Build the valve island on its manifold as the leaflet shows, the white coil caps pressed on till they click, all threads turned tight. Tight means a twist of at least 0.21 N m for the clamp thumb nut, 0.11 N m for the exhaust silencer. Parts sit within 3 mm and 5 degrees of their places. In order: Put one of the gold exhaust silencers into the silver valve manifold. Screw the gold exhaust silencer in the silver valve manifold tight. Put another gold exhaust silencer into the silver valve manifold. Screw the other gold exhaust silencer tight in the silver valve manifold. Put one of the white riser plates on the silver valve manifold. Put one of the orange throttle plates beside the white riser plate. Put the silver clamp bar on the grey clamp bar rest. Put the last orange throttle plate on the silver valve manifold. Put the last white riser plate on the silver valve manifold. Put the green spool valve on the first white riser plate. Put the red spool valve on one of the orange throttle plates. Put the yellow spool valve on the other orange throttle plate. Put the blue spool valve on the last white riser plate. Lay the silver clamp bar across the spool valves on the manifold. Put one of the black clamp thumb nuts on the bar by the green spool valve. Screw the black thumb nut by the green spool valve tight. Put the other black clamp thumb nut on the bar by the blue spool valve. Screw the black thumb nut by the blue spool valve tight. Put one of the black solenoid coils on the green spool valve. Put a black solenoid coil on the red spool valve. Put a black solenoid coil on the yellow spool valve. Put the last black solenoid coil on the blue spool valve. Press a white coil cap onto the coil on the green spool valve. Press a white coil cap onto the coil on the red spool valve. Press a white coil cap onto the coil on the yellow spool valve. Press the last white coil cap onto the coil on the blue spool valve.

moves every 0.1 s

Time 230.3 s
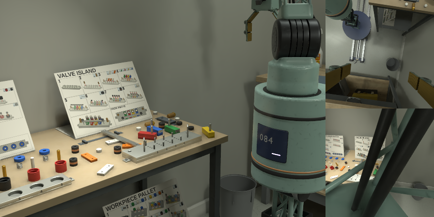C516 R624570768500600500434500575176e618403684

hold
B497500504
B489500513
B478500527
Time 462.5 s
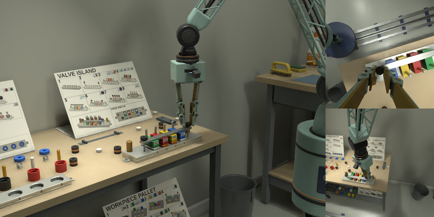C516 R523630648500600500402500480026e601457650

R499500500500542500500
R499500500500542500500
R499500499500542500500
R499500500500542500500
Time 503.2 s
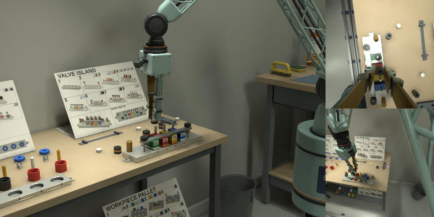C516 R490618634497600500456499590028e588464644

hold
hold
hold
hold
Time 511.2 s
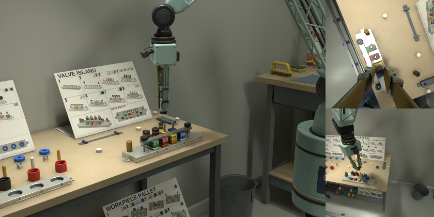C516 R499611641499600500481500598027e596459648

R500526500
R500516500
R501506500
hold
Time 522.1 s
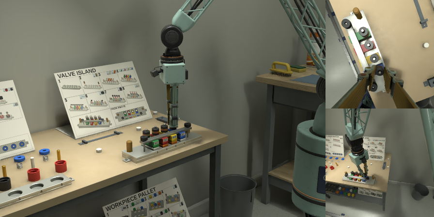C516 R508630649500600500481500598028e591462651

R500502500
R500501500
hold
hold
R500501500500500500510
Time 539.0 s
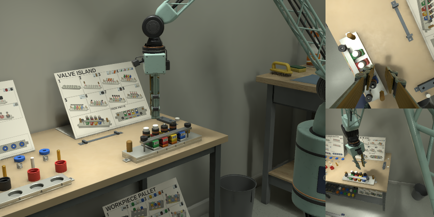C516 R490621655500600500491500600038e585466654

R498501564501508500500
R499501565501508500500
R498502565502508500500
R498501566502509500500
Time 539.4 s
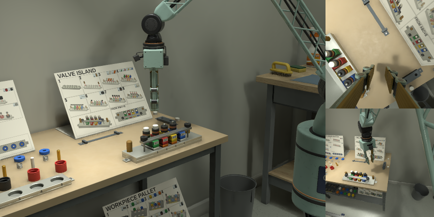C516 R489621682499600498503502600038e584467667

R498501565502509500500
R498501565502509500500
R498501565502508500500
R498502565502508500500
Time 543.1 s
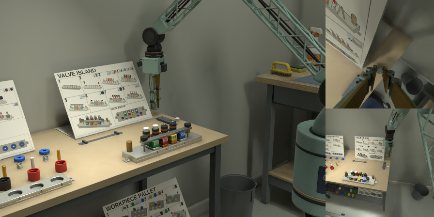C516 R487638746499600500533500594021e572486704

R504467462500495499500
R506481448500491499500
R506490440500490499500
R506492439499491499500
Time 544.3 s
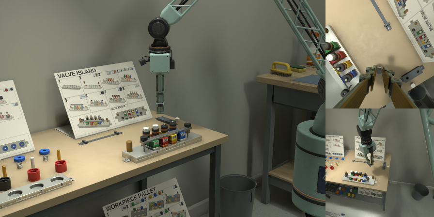C516 R495624673499600503497497600021e586465663

R506494439498491499500
R506493439497492499500
R506494441497492499500
R505495448498493499500
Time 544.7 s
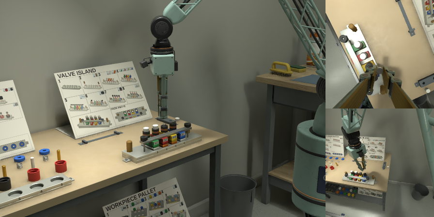C516 R498622648500600502485498599021e590463651

R503500464498495500500
R501505482
R500505495497499499500
hold
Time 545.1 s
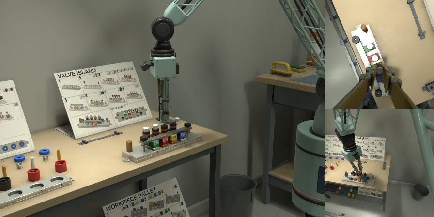C516 R499623641500600501481499598021e590463647

R499500501499500500500
hold
hold
R501501500
hold
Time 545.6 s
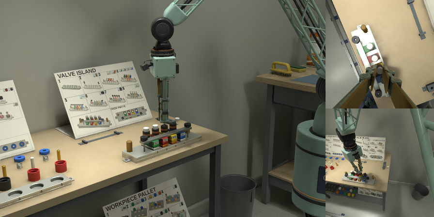C516 R499623641500600500481500598021e590463647

R501503501
R502505501
R501507500
R501507500
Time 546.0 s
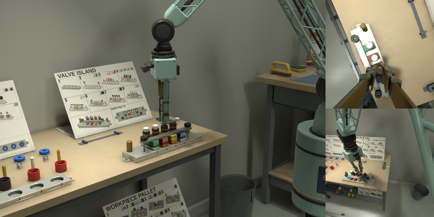C516 R499625641500600500481500598021e589463647

R500507500
R500507500
R500506501
R500507500
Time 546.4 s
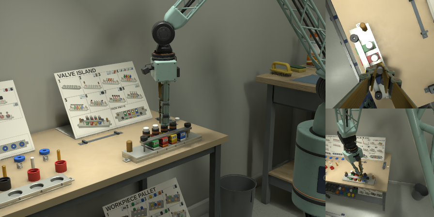C516 R499626641499600500481500598021e588464647

hold
hold
R500504501
R500501501
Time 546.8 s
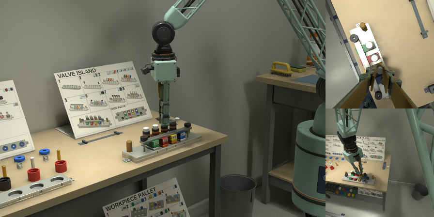C516 R499626641500600500481500598020e588464647

R500500500
R500499500
hold
hold
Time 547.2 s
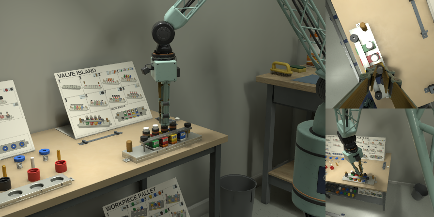C516 R499626641500600500481500598021e588464647

R500499501500500500517
hold
hold
hold
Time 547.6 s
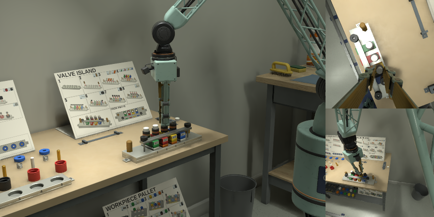C516 R499626642500600500481500598031e588464647

hold
hold
R500496500
R500489500
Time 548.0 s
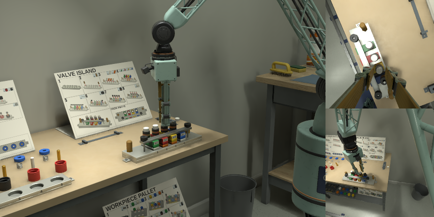C516 R499625642500600500481500598038e589464647

R502485510500499500500
R505486527500497500500
R508494544500496500500
R510504552500495500500
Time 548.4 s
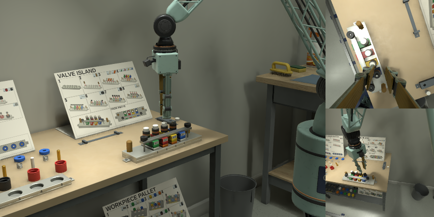C516 R501620652499600500478500597038e593461652

R510513556500495499500
R510515557501495499500
R511515558502495500500
R511514557502495500500
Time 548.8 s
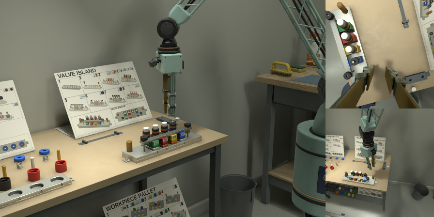C516 R505625672500600499471501596038e592462664

R510514557502495500500
R510515558502495500500
R511514558502495500500
R511514557502495500500
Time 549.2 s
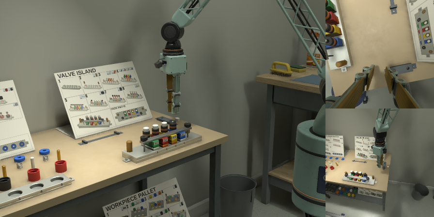C516 R510632700499600498463501593038e591464677

R510515555503495499500
R509515551503495500500
R507514537502496500500
R504513520
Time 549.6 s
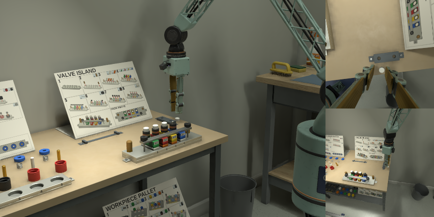C516 R514638720500600498457502590038e589468689

R500509506
R499504500
hold
hold
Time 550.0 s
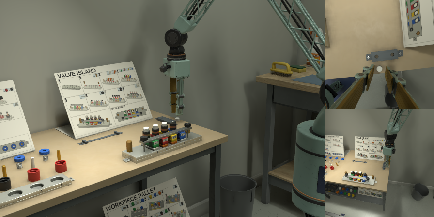C516 R514640722500600499456500590038e588469690

R500501500501500500500
hold
R500500500
R500501500
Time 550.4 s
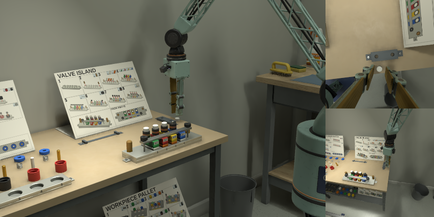C516 R514640722500600500456500590038e588469690

R501504500
R502510500
R502515500
R501517500
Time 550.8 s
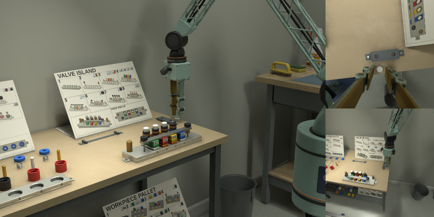C516 R514644722500600500456500590038e586471691

R500513500
R500506500
R500502500
hold
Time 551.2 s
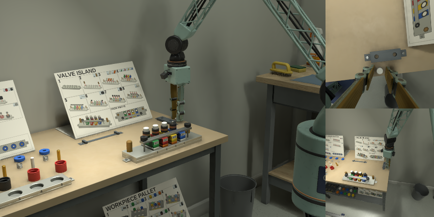C516 R514648722500600500456500590038e584472691

hold
R500500500500500500462
hold
hold
hold
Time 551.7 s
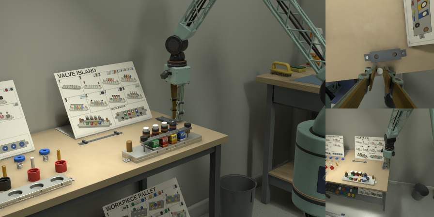C516 R514648722500600500456500590022e584472691

hold
hold
R500495499
R500488498
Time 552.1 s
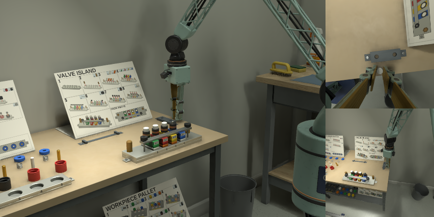C516 R514646721500600500456500590021e584472691

R498481486500497500500
R496477468500493500500
R495476451500490499500
R495478443500488499500
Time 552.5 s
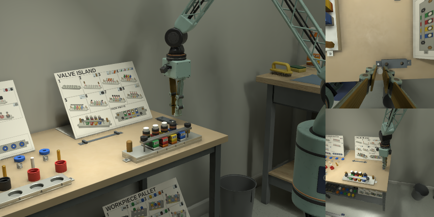C516 R513638710499600501449499586021e589467682

R495480440499487499500
R495481440498488499500
R495480439498488499500
R494480439498487500500
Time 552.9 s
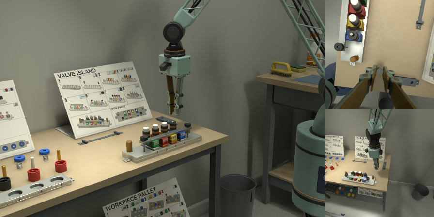C516 R511628681500600503432498574021e593462667

R494480439497487500500
R494481440497488499500
R494484442497488499500
R495490446498489499500
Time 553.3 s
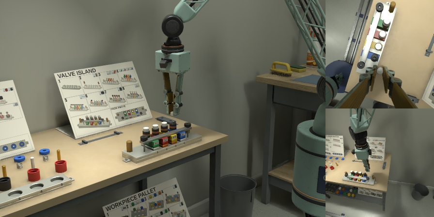C516 R508621657500600503420498560021e597459655

R496498461497492500500
R498506480497496500500
R499509495
hold
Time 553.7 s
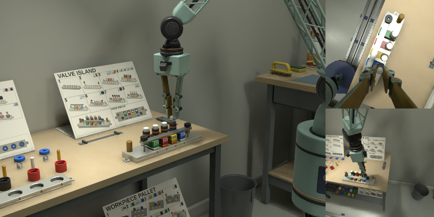C516 R508622649500600501417500556021e596459650

hold
hold
R500501500
hold
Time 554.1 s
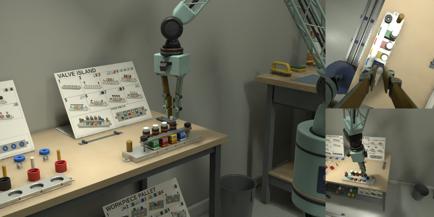C516 R508623649500600500417500556021e596459651

hold
hold
R500501500
hold
hold
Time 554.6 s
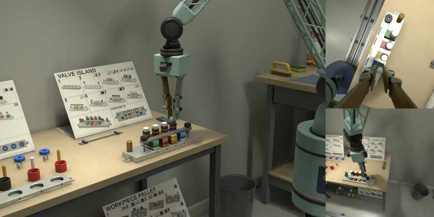C516 R508623649500600500417500556021e595460651

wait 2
R501501500
R502504500
R501506501
R500507501
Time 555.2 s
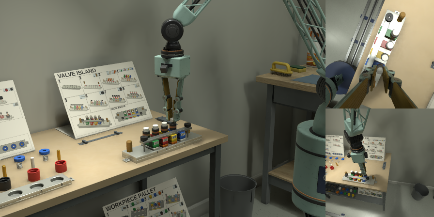C516 R508625649500600500417500556021e595460651

R500507500
R500508500
R501507500
R501506500
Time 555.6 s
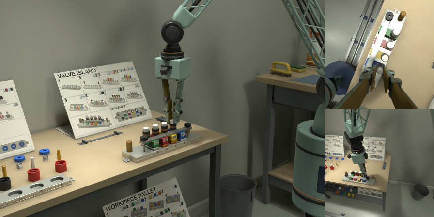C516 R508626649500600500417500556021e594461651

hold
R501503500
R501500500
R501498500
R501497500500500500500
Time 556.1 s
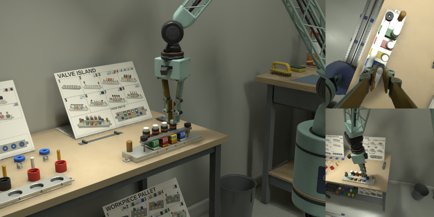C516 R508627649500600500417500556021e594461651

hold
hold
R500500500
hold
hold
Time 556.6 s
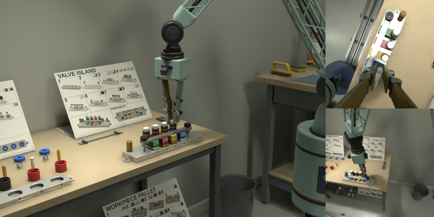C516 R508627649500600500417500556021e594461651

hold
R500500500500500500540
R500500500500500500540
R500500500500500500540
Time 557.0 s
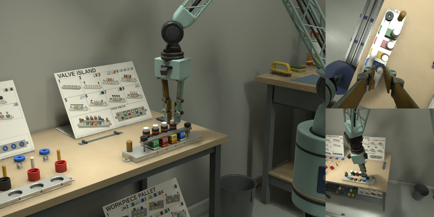C516 R508627649500600501417499556037e594461651

R500500500500500500534
hold
hold
R500497500
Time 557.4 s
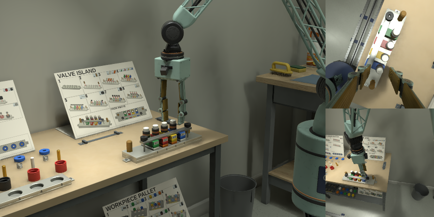C516 R508627649500600501417499556064e594461651

R501489501
R501478501
R500464500
R499455500
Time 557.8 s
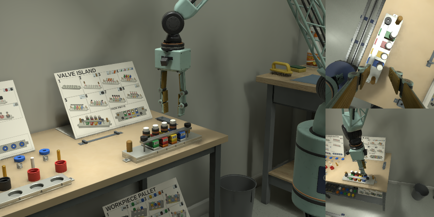C516 R508615649499600501417499556064e599457651

R500452500
R500458500
R500469500
R499482500
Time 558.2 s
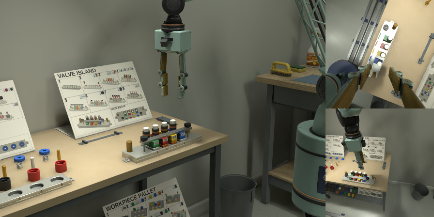C516 R508599649499600501417499556064e609453651

hold
hold
hold
hold
R500499500
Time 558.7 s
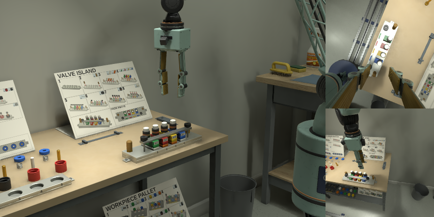C516 R508598649500600501417499556064e609453651

hold
R500498500
hold
hold
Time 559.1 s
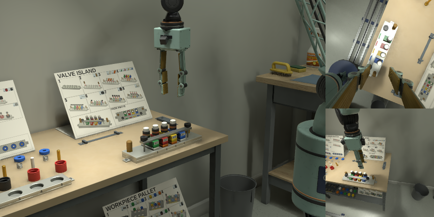C516 R508598649500600501417499556064e610453651

hold
hold
hold
hold
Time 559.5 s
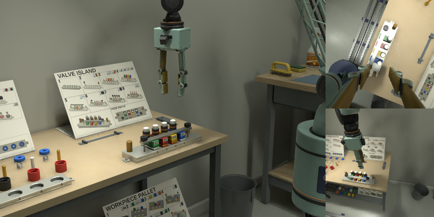C516 R508598649500600501417499556064e610453651

hold
hold
hold
hold
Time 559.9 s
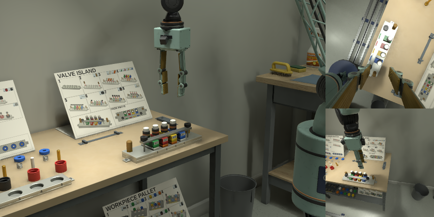C516 R508598649500600501417499556064e610453651

done
